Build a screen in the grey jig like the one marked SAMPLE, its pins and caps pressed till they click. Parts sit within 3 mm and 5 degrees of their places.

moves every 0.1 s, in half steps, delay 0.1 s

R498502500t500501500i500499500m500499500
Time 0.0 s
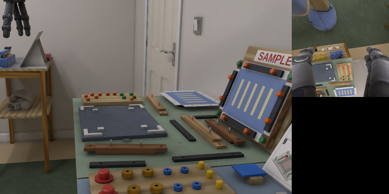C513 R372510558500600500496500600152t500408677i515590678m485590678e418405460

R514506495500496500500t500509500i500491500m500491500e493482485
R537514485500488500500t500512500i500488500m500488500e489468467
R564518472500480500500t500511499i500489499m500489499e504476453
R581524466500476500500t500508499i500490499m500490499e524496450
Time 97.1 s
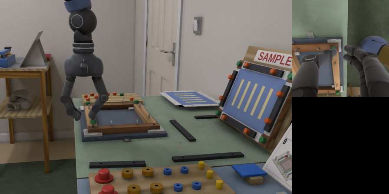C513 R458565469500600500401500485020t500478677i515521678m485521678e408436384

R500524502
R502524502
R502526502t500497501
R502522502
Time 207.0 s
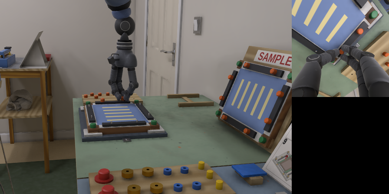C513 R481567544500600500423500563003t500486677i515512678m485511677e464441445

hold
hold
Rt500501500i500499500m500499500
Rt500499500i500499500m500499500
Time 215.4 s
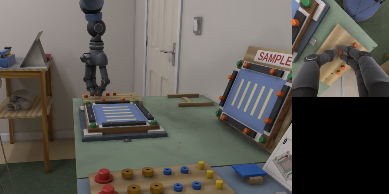C513 R449569572500600500423500563004t500482676i515508678m485509678e465442474

R503484401e493482398
R504494395e490486394
R504494393e486490393
R503494395e482494393
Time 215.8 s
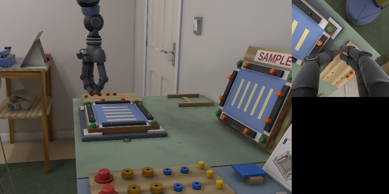C513 R450564551500600500423500563004t500482677i515507677m485509678e463438453

R503496395e478496394
R504502409e480500409
R504508431e484504431
R500510460e490504461
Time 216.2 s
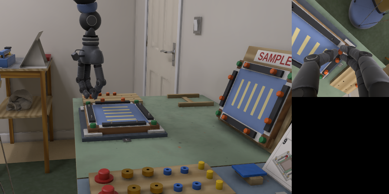C513 R451563529500600501423500563004t500482677i515507677m485509678e459437430

R499506484
hold
hold
hold
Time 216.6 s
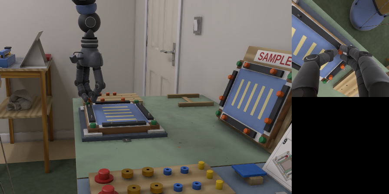C513 R452565524500600500423500563004t500482677i515507677m485509678e458438425

hold
hold
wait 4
R497502486
R496502474t500503499i500499500m500498499
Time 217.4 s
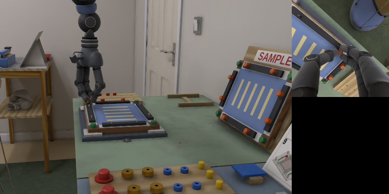C513 R452565523500600500423500563004t500482677i515507677m485509678e458438425

R496504480
R497506494
R498510502
R498510502
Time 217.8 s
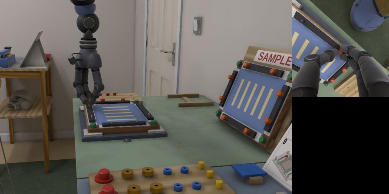C513 R451566520500600500423500563004t500482676i515508678m485509678e457438421

R498510502
R498510502
R498508502
hold
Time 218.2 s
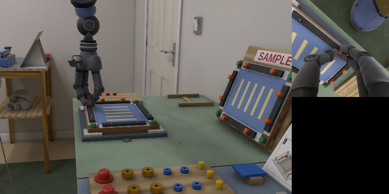C513 R451568520500600500423500563004t500482676i515508678m485509678e458440422

hold
Rt500502499
Rt500501500i500499500m500499500
Rt500499500i500501500m500501500
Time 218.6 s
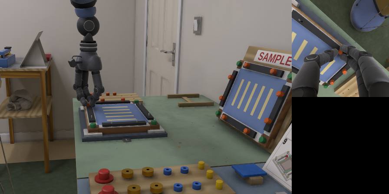C513 R451568520500600500423500563004t500482676i515508678m485509678e458440422

Rt500498500i500502500m500502500
Rt500496500i500504500m500504500
Rt500495500i500505500m500505500
Ri500512500m500509500
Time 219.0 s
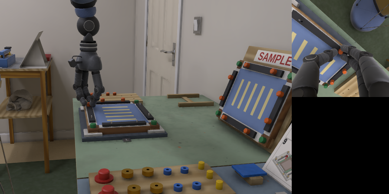C513 R451568520500600500423500563009t500479677i515510678m485512678e458440422

Rt500499500i500509500
Rt500501500
hold
Rm500501500
hold
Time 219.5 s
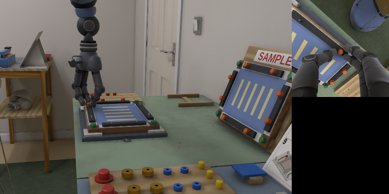C513 R451568520500600500423500563020t500478677i515520678m485520678e458440422

hold
R498488502
R496474502
R487476509
R478488518
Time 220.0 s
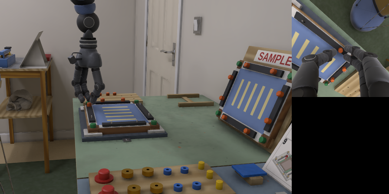C513 R451564520500600500423500564020t500478677i515520678m485520678e457438421

R476498522e504490524
R480504520
R489512511
R496520502
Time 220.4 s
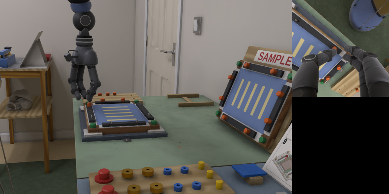C513 R447564524500600500423500563020t500478677i515520678m485520678e458436425

R500520498
R500520498
R500522500
Rt500497502
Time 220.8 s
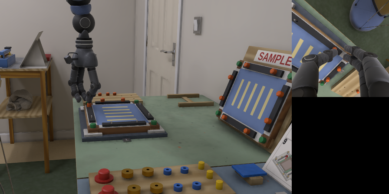C513 R447566523501600499423501564017t500481675i515520678m485520678e459438426

Rt500495503
R496520502t500494504
hold
Rt500493504
R496516504t500492505
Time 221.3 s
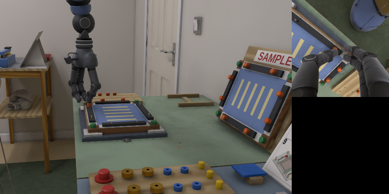C513 R448566523502600499423502564016t500482674i515520678m485520678e459438427

R495498514t500491505
R493480533t500491505
R490482567e507486552
R483492596t500502498e516490589
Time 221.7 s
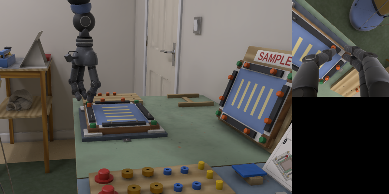C513 R447564526501600499423501563024t500474679i515520678m485520678e459437429

R482504612t500505497e522502606
R482508612e520508609
R482510610e514510607
R482508610e510510606
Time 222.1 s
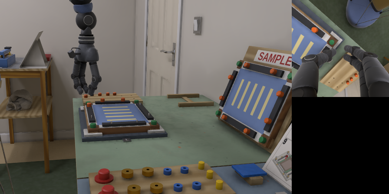C513 R444563548500600499423500563021t500477677i515520678m485520678e462436451

R482510608e505512602
R484512606e501512598
R486516586
R489516559
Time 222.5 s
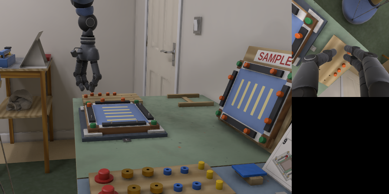C513 R440565571500600499423500564020t500477677i515520678m485520678e463438475

R493512531
R497506510
hold
hold
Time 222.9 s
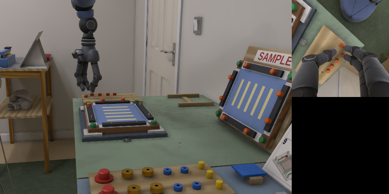C513 R439567579500600499423500563020t500477677i515520678m485520678e463441483

hold
hold
hold
R500502498
hold
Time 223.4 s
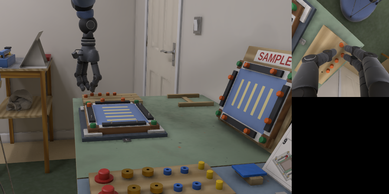C513 R439567579500600500423500563020t500477677i515520678m485520678e463441483

hold
hold
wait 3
R489508491
R480514484
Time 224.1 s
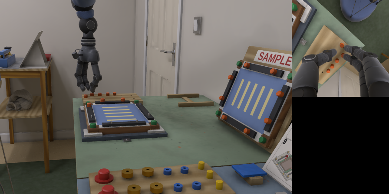C513 R439568579500600500423500563020t500477677i515520678m485520678e463441483

R485516487
R492514497
R498514500
R498514502
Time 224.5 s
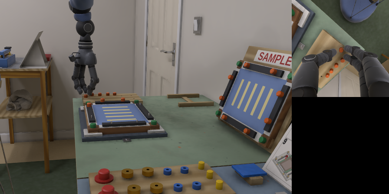C513 R437571576500600500423500563020t500477677i515520678m485520678e464443482

R498516502
R498516502
R498512500
R498508500
